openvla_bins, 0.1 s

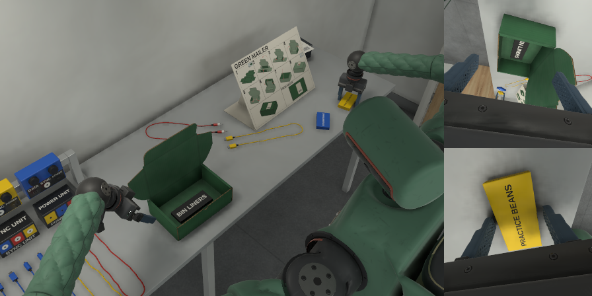R 571 -217 2020, 1 71 71, 85 37 -38, 71. L -248 180 1343, 42 29 86, -69 -51 51, 110. Base. Camera 1296, 0 -71 -71

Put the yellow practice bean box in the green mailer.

128 128 128 128 128 128 161 128 128 128 128 128 128 255 128 128 128
